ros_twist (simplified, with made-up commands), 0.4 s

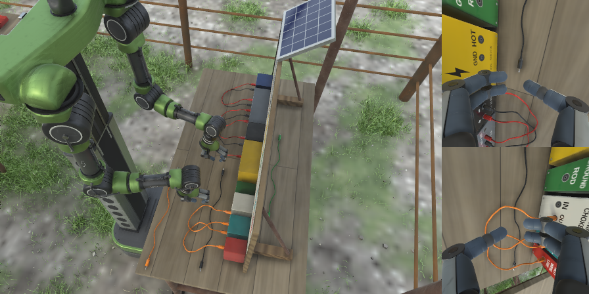R 394 -137 957, 38 10 -92, 91 15 39, 24, tips 0 -21 130, 12 20 130, -12 20 130. L 431 88 957, 36 -10 -93, -93 -2 -36, 24, tips 0 21 130, 12 -20 130, -12 -20 131. Base. Camera 591 -688 2248, -10 55 -83, 98 19 0

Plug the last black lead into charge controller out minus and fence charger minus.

right_twist: {linear: {x: -0.001, y: 0.008, z: 0.002}, angular: {x: 0.00, y: 0.00, z: 0.00}}
right_gripper: {position: 0.025}
right_thumb: {thumb_x: 0.000, thumb_y: 0.000, thumb_z: 0.000}
right_index: {index_x: 0.000, index_y: 0.000, index_z: 0.000}
right_middle: {middle_x: 0.000, middle_y: 0.000, middle_z: 0.000}
left_twist: {linear: {x: -0.001, y: 0.009, z: 0.000}, angular: {x: 0.00, y: 0.00, z: 0.00}}
left_gripper: {position: 0.024}
left_thumb: {thumb_x: 0.000, thumb_y: 0.000, thumb_z: 0.000}
left_index: {index_x: 0.000, index_y: 0.000, index_z: 0.000}
left_middle: {middle_x: 0.000, middle_y: 0.000, middle_z: 0.000}
cmd_vel: {linear: {x: -0.001, y: 0.004}, angular: {z: 0.000}}
